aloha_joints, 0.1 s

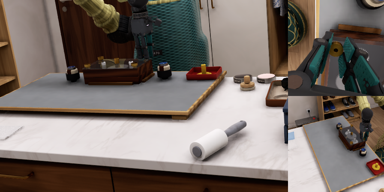R joints 134 17 61 102 -50 -72 -4, 652 73 123, 0 1 -100, 94 -33 0, 22. Torso joints 449. Camera 2530 615 540, -91 -28 -29, -25 96 -13
[2.341, 0.304, 1.064, 1.783, -0.869, -1.257, -0.062, 0.20, 0.449]

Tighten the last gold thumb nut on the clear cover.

[2.421, 0.256, 0.964, 1.783, -0.779, -1.193, 0.371, 0.11, 0.449]
